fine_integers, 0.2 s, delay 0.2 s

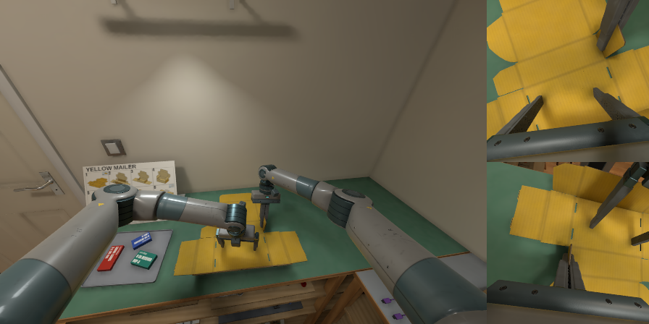R 657 -108 21, -34 7 -94, -8 99 11, 2. L 555 9 17, 24 -3 -97, -12 -99 0, 127. Base. Camera 143 -1 685, 86 -2 -52, -2 -100 0
65741,-10774,2147,1421,-27885,-1325,209,55457,921,1707,30991,-1859,3750,12719,0,0,0

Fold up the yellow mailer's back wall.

65309,-11479,2360,3844,-29277,-7899,4,55441,827,430,30950,-2144,3713,12800,-6,15,4
